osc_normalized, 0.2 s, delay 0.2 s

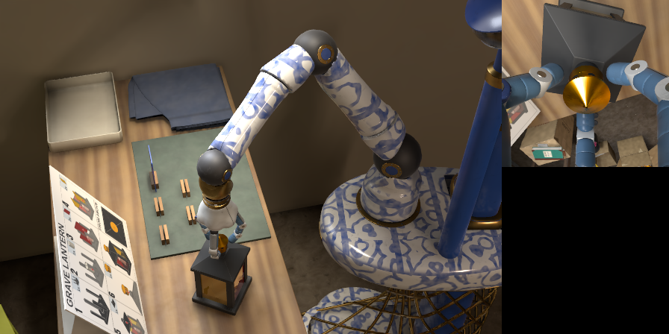R 479 151 1019, 0 -1 -100, -75 66 -1, 44, tips 0 -30 146, 26 15 147, -26 15 146. Base. Camera 426 1212 2384, -1 -69 -73, -100 3 -1

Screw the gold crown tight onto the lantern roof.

[0.000, 0.000, -0.003, 0.000, 0.000, -0.025, 0.54, 0.000, 0.011, 0.000, -0.006, -0.011, 0.000, 0.008, -0.005, 0.000, 0.000, 0.000, 0.000]
